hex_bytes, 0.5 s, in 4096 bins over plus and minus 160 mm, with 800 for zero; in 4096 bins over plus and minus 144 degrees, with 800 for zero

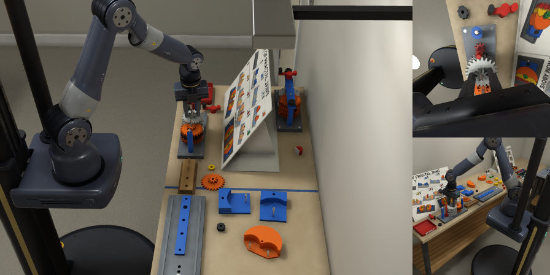R -75 1124 1391, 0 100 0, 99 0 15, 30. Base. Camera 2022, -2 67 75, 100 2 0

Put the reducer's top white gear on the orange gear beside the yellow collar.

7F380952C8027FE800D06800800800
